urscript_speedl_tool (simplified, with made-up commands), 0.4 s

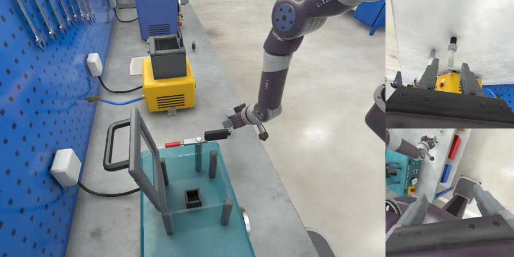R 558 169 525, -41 91 5, 72 29 63, 94. L 143 612 632, -35 76 55, -85 0 -53, 45. Camera 1547, -1 72 70, 100 1 0

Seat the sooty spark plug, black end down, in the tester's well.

right: speedl(in_tool([0.000, 0.000, 0.000, 0.00, 0.00, 0.00]), a=5)
right: rq_move(0)
left: speedl(in_tool([-0.001, 0.000, 0.000, 0.00, 0.00, 0.00]), a=5)
left: rq_move(255)
